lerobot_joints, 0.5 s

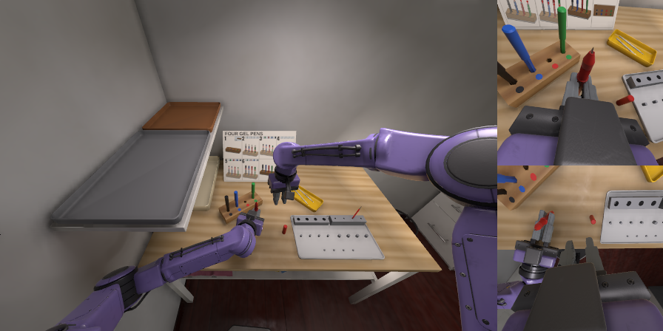R joints 131 9 36 89 -20 -68 48, 530 -84 988, 0 0 -100, 24 -97 0, 22. L joints 33 27 113 108 -32 74 -137, 545 3 872, 84 -22 -50, -25 -97 0, 11. Torso joints 767. Base. Camera 135 6 1492, 76 5 -65, 7 -100 0
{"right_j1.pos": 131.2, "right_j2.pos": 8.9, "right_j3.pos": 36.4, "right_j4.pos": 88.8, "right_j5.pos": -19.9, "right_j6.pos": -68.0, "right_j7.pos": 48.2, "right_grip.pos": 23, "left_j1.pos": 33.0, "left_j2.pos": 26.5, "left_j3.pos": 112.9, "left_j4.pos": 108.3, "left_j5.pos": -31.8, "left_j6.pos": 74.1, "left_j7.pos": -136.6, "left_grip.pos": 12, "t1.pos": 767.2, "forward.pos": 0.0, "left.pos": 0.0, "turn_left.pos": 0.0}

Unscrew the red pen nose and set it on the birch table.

{"right_j1.pos": 130.9, "right_j2.pos": -8.5, "right_j3.pos": 31.2, "right_j4.pos": 75.9, "right_j5.pos": -2.0, "right_j6.pos": -69.2, "right_j7.pos": 88.9, "right_grip.pos": 23, "left_j1.pos": 33.1, "left_j2.pos": 26.5, "left_j3.pos": 113.0, "left_j4.pos": 108.4, "left_j5.pos": -31.7, "left_j6.pos": 74.2, "left_j7.pos": -136.7, "left_grip.pos": 0, "t1.pos": 766.5, "forward.pos": 0.0, "left.pos": 0.0, "turn_left.pos": 0.0}
